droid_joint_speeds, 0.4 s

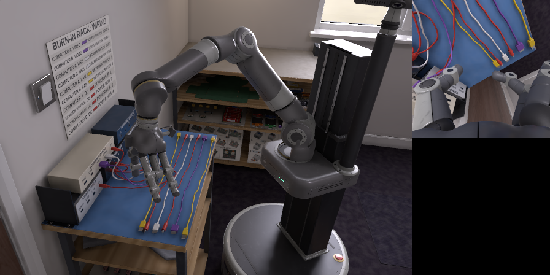R joints 41 37 67 87 -57 81 -101, 666 61 118, 14 10 -98, -28 96 6, 62, tips 0 -53 176, 30 125 157, 0 32 161, -30 125 157. Torso joints 533. Base. Camera 811 856 756, -34 -78 -52, -92 38 3

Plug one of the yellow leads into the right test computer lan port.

[-0.31, 0.29, -0.05, -0.34, -0.22, 0.40, -0.82, 0.81, 0.000, 0.038, -0.042, 0.000, 0.000, 0.000, 0.000, -0.027, -0.001, 0.000, 0.000, 0.000, 0.002, 0.000, 0.000, 0.000]
